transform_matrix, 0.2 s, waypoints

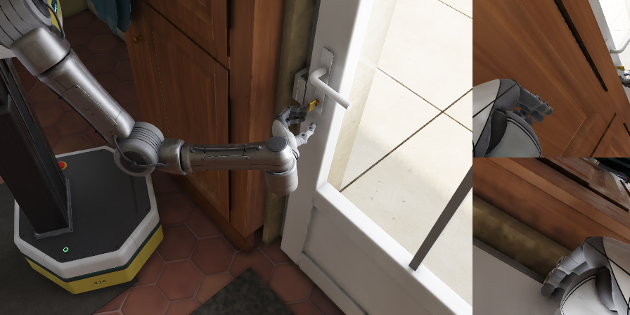R 713 -334 874, 90 42 -14, -43 90 0, 23, tips 15 31 134, 24 70 135, 7 72 137, -11 71 131. L 337 -37 1330, 0 0 -100, -100 0 0, 104, tips 9 10 133, 25 -112 135, 6 -113 135, -11 -113 131. Camera 294 -1154 1873, 16 59 -79, 97 -26 1
right matrix: -0.130 -0.426 0.895 0.713 -0.060 0.905 0.422 -0.334 -0.990 0.002 -0.143 0.874; gripper: 0.023; thumb: 0.015 0.031 0.134; index: 0.024 0.070 0.135; middle: 0.007 0.072 0.137; ring: -0.011 0.071 0.131
left matrix: 0.000 -1.000 -0.003 0.337 -1.000 0.000 0.002 -0.037 -0.002 0.003 -1.000 1.330; gripper: 0.104; thumb: 0.009 0.010 0.133; index: 0.025 -0.112 0.135; middle: 0.006 -0.113 0.135; ring: -0.011 -0.113 0.131

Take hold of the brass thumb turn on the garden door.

right matrix: -0.127 -0.426 0.896 0.684 -0.059 0.905 0.422 -0.350 -0.990 0.001 -0.140 0.905; middle: 0.007 0.071 0.136
left matrix: 0.000 -1.000 -0.001 0.335 -1.000 0.000 0.001 -0.038 -0.001 0.001 -1.000 1.331
